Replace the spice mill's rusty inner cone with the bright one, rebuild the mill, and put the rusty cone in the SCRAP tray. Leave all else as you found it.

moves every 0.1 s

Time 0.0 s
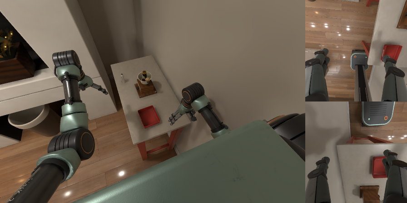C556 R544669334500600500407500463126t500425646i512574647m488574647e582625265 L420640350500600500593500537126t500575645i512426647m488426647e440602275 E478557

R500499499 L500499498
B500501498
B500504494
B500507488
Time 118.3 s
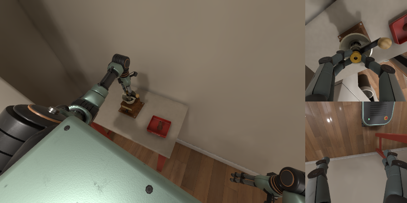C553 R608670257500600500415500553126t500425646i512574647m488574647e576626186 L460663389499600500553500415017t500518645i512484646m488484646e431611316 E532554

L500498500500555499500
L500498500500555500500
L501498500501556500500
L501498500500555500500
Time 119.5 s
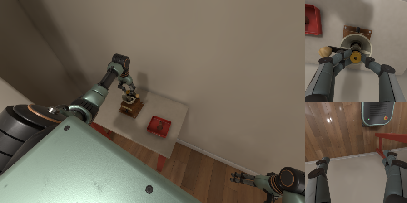C553 R608670257500600500415500553126t500425646i512574647m488574647e576626185 L460663390500600500409500541017t500518645i512484646m488484646e431611315 E532554

L501498498500556500500
L501498498500555500500t500475488i500520492m500517493
L500498498500555500500t500478490i500517493m500514494
L500498498500553500500t500476489i500519492m500516493
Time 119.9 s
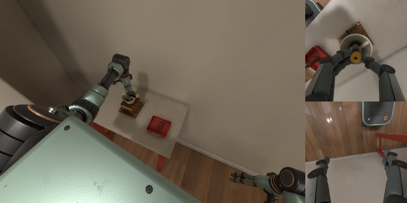C553 R608670257500600500415500553126t500425646i512574647m488574647e576625185 L460663389500600500468500595017t500518645i512484646m488484646e432611315 E532554

L500498498500548500500t500475488i500520492m500517493
L500498498500539500500t500480492i500516494m500513495
L499498498500524499500t500482493i500514495m500511496
hold
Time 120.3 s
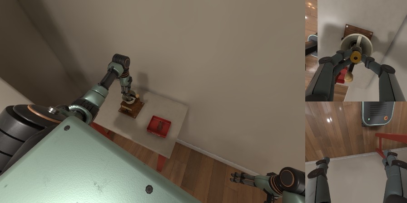C553 R608670257500600500415500553126t500425646i512574647m488574647e576625185 L460663389500600500524500597018t500519645i512483646m488484646e431611315 E532554

hold
hold
Lt500491497i500507498m500506498
L500499498500499501500t500500499i500501500m500501500
L500499498500498501500t500501500i500499500m500499500
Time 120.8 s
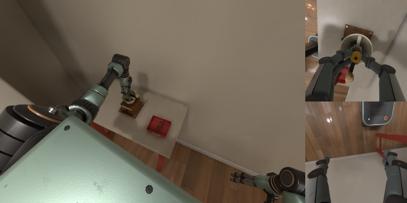C553 R608670257500600500415500553126t500425646i512574647m488574647e576625185 L460663389499600500524500597020t500521645i512483647m488483646e431611315 E532554

L500499499500496500500t500502500i500497500m500497500
L500499499501485499500t500503500i500496500m500496500
L500499499501471500500i500496500
L499499499500461500500
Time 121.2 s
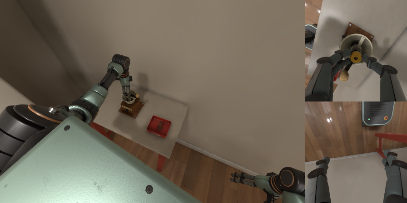C553 R608670257500600500415500553126t500425646i512574647m488574647e576626185 L460663390500600500493500600027t500524645i512479647m488480646e431611315 E532554

L500499499500454500500i500497500m500497500
L500498499500452500500i500498500
L500498499500450500500
L500499499500450500500
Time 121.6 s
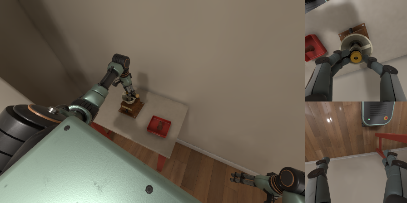C553 R608670257500600500415500553126t500425646i512574647m488574647e576626185 L460663390500600500429500571030t500524645i512477647m488477646e431611316 E532554

L500499499500451500500m500499500
L500499499500451500500
L499499499500451500500
L500499498501451500500
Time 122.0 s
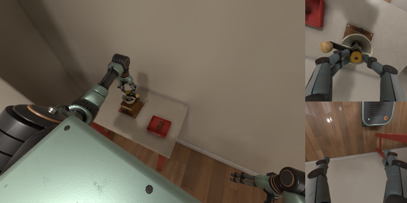C553 R608670257500600500415500553126t500425646i512574647m488574647e576626185 L460663390500600500400500506030t500524645i512477647m488477646e432611316 E532554

L500498498501451500500
L500498499500450500500
L499499499500451500500
L500499499500450500500
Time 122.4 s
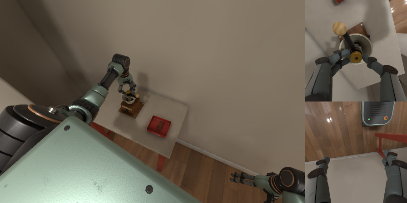C553 R608670257500600500415500553126t500425646i512574647m488574647e576626185 L460663390500600500422500437030t500524645i512477647m488476646e431611316 E532554

L500499499500452500500
L500499499500456500500
L500499498500464500500
L500499498501480500500
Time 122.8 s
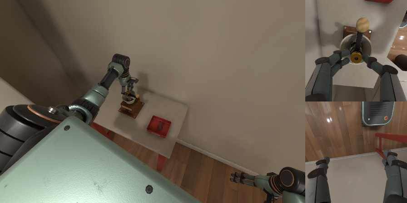C553 R608670257500600500415500553126t500425646i512574647m488574647e576626185 L460663389500600500470499405030t500524645i512477647m488476646e432611316 E532554

hold
L499499499500499500500
hold
hold
L500498499500501500500t500496500i500504500m500504500
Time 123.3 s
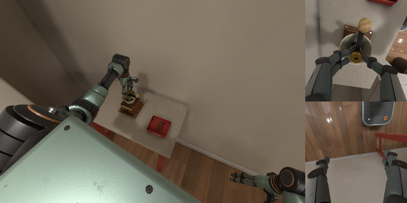C553 R608670257500600500415500553126t500425646i512574647m488574647e576626185 L460663389500600500472500404030t500524645i512477647m488476646e431611316 E532554

L500498499500502500500i500505500m500505500
Lt500496500i500505500
L500499499500502499500t500501500i500505500m500505500
Li500505500m500505500
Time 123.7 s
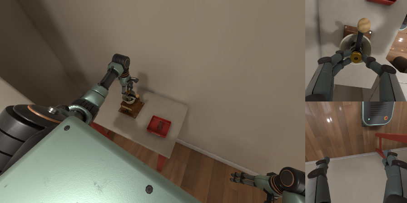C553 R608670257500600500415500553126t500425646i512574647m488574647e576626185 L460663389500600500470500404023t500522646i512481647m488481646e431611316 E532554

L500499499501502500500i500505500m500505500
Li500502500m500499500
L499499498500504500500t500487496i500508497m500508497
L499499498500517500500t500475490i500517493m500517493
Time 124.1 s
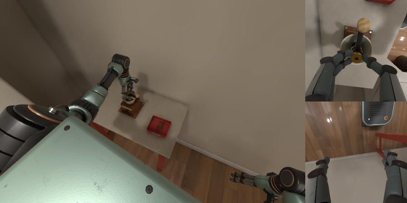C553 R608670257500600500415500553126t500425646i512574647m488574647e576626185 L460663389500600500466500406020t500522645i512485647m488484646e431611315 E532554

L499499499500532500500t500468484i500524488m500524489
L500499499500544500500m500524489
L500499499500552500500t500470484i500525487m500525488
L500499500500555500500i500525488
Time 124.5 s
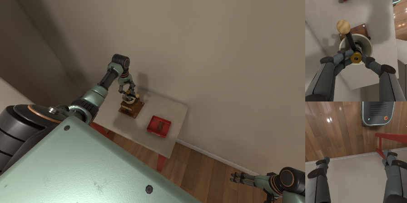C553 R608670257500600500415500553126t500425646i512574647m488574647e576626185 L460663389500600500418500442017t500519645i512486646m488485646e431611315 E532554

L500498500500556500500
L500498499500556500500
L500498499500556500500
L500498500501555500500
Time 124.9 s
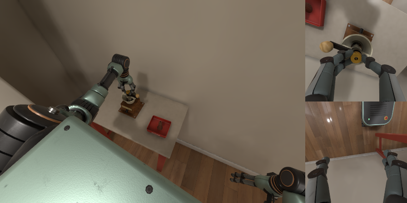C553 R608670257500600500415500553126t500425646i512574647m488574647e576626185 L460663389500600499402500522017t500519645i512486646m488485646e431611316 E532554

L500498499501555500500
L500498499500556500500
L500499500500555500500
L500498500501549500500
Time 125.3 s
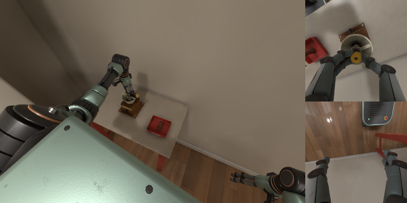C553 R608670257500600500415500553126t500425646i512574647m488574647e576626185 L460663389500600499448501586017t500519645i512485646m488486646e431610316 E532554

L500498499501541500500
L498499498500525501500i500529486m500520491
Lt500471485i500530485m500517492
hold
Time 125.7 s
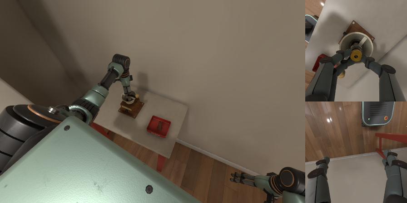C553 R608670257500600500415500553126t500425646i512574647m488574647e575625185 L461663389500600500485500599014t500519644i512483647m488491645e431611315 E532554

hold
Lt500484494i500517494m500507497
L496498498500498500500t500500499i500501500m500501500
Lt500501500i500499500m500499500
L496498498500498500500t500502500i500498500m500498499
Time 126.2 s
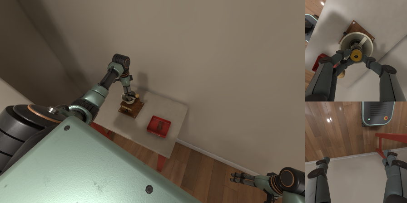C553 R608670257500600500415500553126t500425646i512574647m488574647e575625185 L461663389500600500484500599019t500521645i512481648m488490646e431611315 E532554

L496494498t500503500i500497500m500497499
L496488498t500508500i500491499m500487500
L496476497500498501500t500518500i500484499m500476500
L497466495500495500500t500520500i500481499m500471500
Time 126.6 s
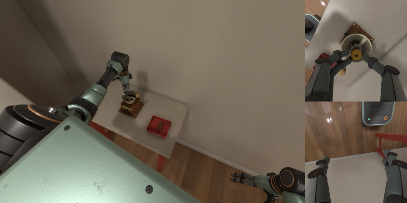C553 R608670257500600500415500553126t500425646i512574647m488574647e576625185 L460660389500600500483500599031t500527645i512475647m488481646e430609316 E532554

L495460488500492500500t500513501m500481501
L492457481500490500500t500505501m500492501
L489458475500488500500i500497500
L487460471500488500500
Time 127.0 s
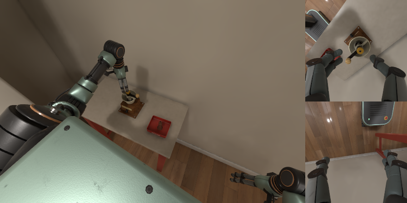C553 R608670257500600500415500553126t500425646i512574647m488574647e576626185 L457640382500600501468499595066t500542646i512459646m488459647e418604316 E532554

L486470471499490500500
L488479474499492499500
L492492481499495499500
L496501489
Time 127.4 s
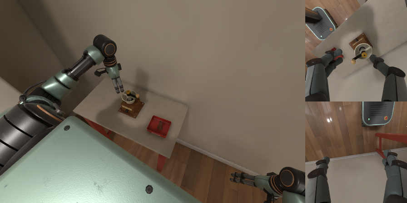C553 R608670257500600500415500553126t500425646i512574647m488574647e576626186 L453631372500600501458499591066t500542646i512459647m488459647e402592314 E532554

L499503495499499500500
hold
hold
hold
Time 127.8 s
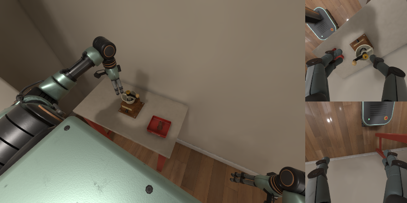C553 R608670257500600500415500553126t500425646i512574647m488574647e576626185 L452632371500600500457500590066t500542646i512459647m488459647e401591313 E532554

hold
hold
L499499498
hold
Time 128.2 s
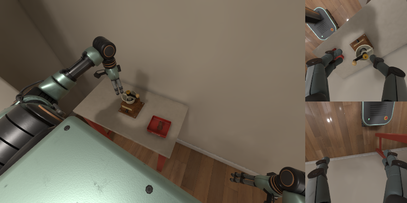C553 R608670257500600500415500553126t500425646i512574647m488574647e576626186 L452632371500600500457500590066t500542646i512459647m488459647e401591313 E532554

hold
hold
hold
hold
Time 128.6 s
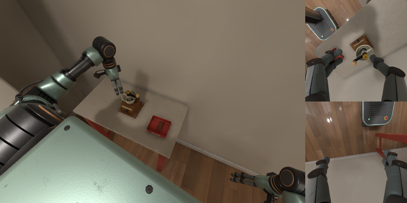C553 R608670257500600500415500553126t500425646i512574647m488574647e576626186 L452632371500600500457500590066t500542646i512459647m488459647e401591313 E532554

hold
hold
hold
hold
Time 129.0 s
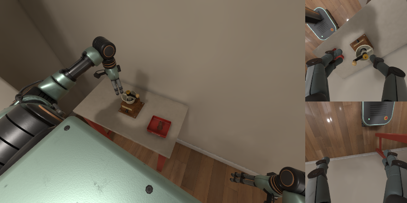C553 R608670257500600500415500553126t500425646i512574647m488574647e576626186 L452632371500600500457500590066t500542646i512459647m488459647e401591313 E532554

done
